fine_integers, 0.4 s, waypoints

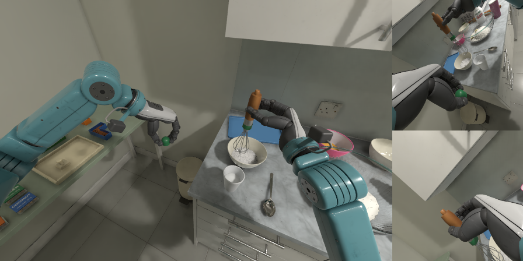R 492 -62 335, 51 86 0, 86 -51 2, 22, tips 16 32 123, 21 69 126, 5 69 126. L 431 171 231, 0 1 -100, -64 77 1, 17, tips 16 -28 124, 21 -60 125, 4 -60 125. Base. Head 12 41. Camera 122 16 558, 74 15 -66, 20 -98 0
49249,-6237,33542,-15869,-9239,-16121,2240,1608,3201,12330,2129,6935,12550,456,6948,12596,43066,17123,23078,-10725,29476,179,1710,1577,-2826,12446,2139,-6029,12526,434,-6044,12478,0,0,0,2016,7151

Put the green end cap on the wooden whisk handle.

47219,454,32171,-15923,-9358,-15975,774,1873,5902,11224,2060,5193,12042,491,6041,12331,43052,17176,23074,-10727,29476,172,174,1619,-3820,12223,2054,-5641,12373,479,-5502,12236,7,-9,-1,2013,7151
